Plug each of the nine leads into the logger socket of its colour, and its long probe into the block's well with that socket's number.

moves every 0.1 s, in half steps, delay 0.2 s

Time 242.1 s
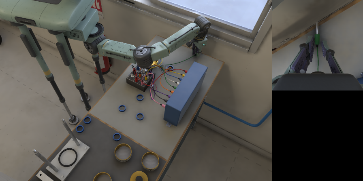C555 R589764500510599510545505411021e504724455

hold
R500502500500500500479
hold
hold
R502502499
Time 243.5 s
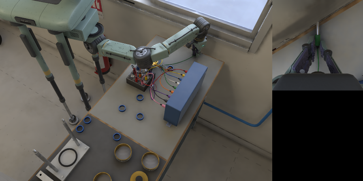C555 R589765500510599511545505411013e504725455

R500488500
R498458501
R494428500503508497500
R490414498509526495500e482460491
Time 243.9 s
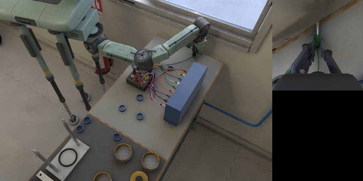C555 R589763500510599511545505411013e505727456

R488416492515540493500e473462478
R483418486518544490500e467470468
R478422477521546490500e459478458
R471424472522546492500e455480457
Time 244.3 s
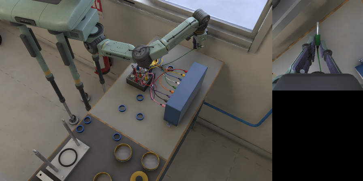C555 R587747499516598514530509405013e502721454

R467428468523544493500e455484457
R467432468523542493500e454486458
R462436464525542495500e447488456
R455442462526542496500
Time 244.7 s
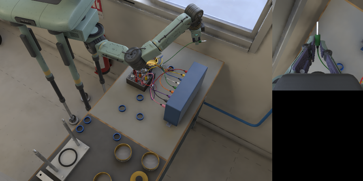C555 R581731494529593522497524403013e492716445

R448452458527542498500
R440462457530542498500
R435474455530540498500
R431484456533538498500
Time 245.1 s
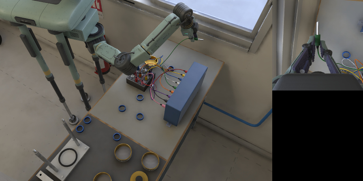C555 R571718485540587528469542415013e480715434

R430490457533536498500e413536450
R430492455534536500500e411536457
R428490456535536501500e415542465
R428492456537534503500e414546470
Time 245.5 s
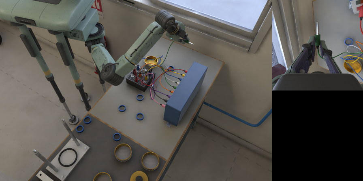C555 R557714476552578534448561440013e462722423

R428492456538532502500e415544478
R430490455539532503500
R430492457539530503500
R427494460541530505500
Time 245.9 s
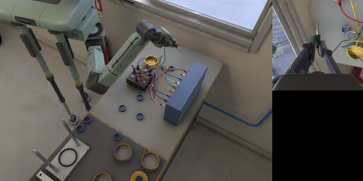C555 R541711466561568540436572474013e443731416

R425498461541528505500
R426502466542526503500
R424506470544524505500e414562513
R420510474544522505500
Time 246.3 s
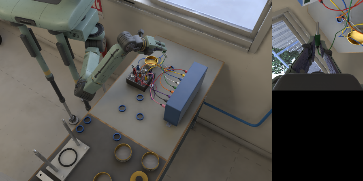C555 R525710457570557544433573512013e425743415

R418512475544522505500
R420514477545520506500
R421514478546518508500
R421514478546516508500
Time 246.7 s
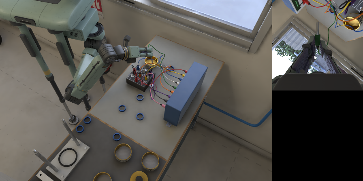C555 R505712450577542547437559551013e403762421

R420516477548516507500e438564548
R422522477548512507500e443566554
R431534480548510507500
R443552483548510507500
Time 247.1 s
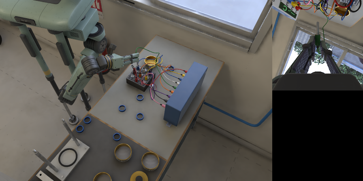C555 R488716446582528550443533575013e390776432

R463568490542508506500
R483586496528504505500
R507590505512502505500e511574556
R527574516e518554540
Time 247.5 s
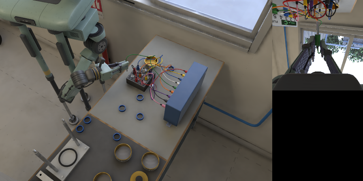C555 R477728443585514551448504585013e387796447

R532548520500500503500e517534523
R520522512
hold
hold
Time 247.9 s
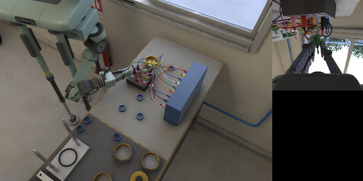C555 R482742446585514551448500586013e390805453

hold
Re513508500
R500500500e528518499
Re536520499
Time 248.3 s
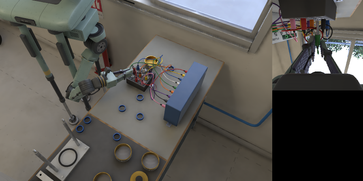C555 R482742446585514551448500586013e390804453

R500504500
R502508499
R502512499
R500514500
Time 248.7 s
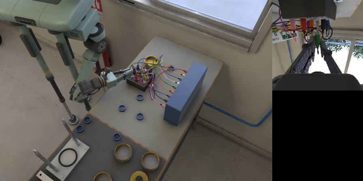C555 R482742446585514551448500586013e396808453

R500522500
R500532500498500501500
R500536500
R500540500497500505500
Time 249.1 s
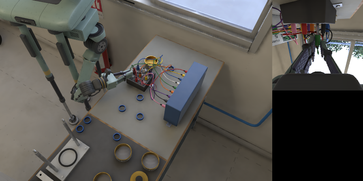C555 R482746445585514551448500586013e397810455

R500534500
R500522500
R500512500
R500502500500498503500
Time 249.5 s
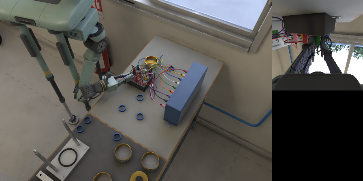C555 R482752446585513551449501586013e400815461

R500498500e488492495
Re488492495
hold
hold
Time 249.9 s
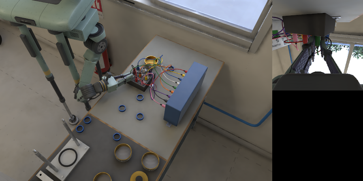C555 R483752446585514551448501586013e398814460

hold
R499498498502500499510
R499498498502500499508
hold
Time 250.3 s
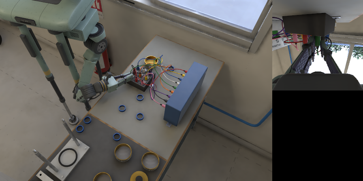C555 R482752445585514551448501586014e398814460

hold
R492492497
R480476488
R466454479
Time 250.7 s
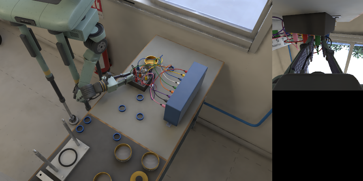C555 R482751445585513551448501586021e398814460

R455434472
R451422471500500500539
R448418470
R453426472e463436463
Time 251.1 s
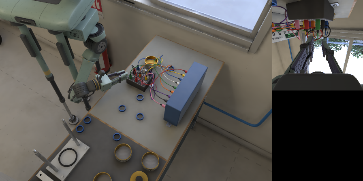C555 R474740440585514551448500586021e393807454

R458434475e468442472
R473456484
R489480493
R499496498
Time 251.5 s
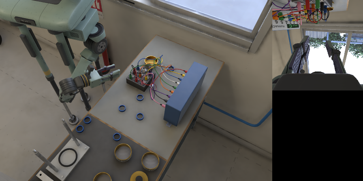C555 R464725435585514551448501586048e385793445

hold
hold
hold
hold
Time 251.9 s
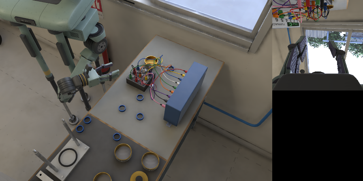C555 R464723434585514551448501586060e384791444

hold
hold
hold
hold
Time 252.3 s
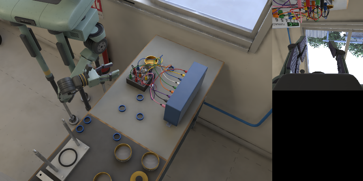C555 R464723434585513551448501586060e384791444

hold
hold
hold
hold
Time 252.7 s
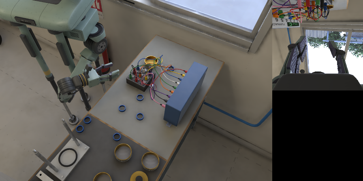C555 R464723434585513551448501586060e384791444

done
